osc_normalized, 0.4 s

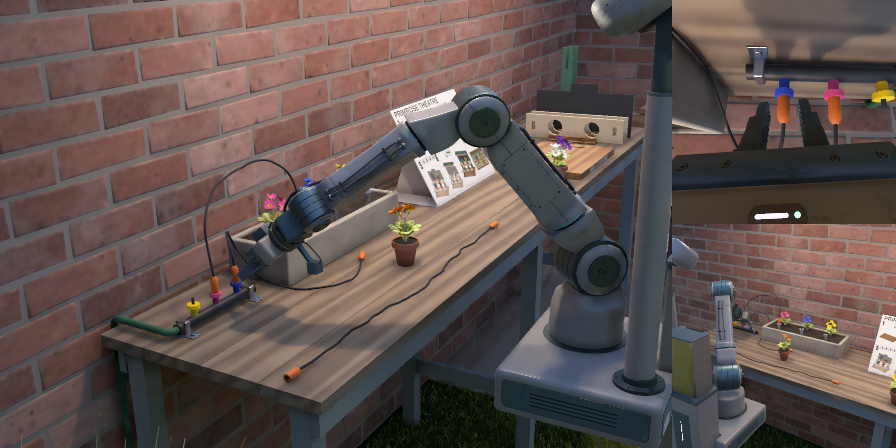R 662 316 81, 73 -1 -68, -6 99 -8, 30. Base. Camera -313 1516 681, 51 -80 -31, -85 -52 -4

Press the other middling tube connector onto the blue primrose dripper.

[-0.220, -0.133, 0.076, -0.291, 0.215, 0.299, 0.46, 0.000, 0.000, 0.000]
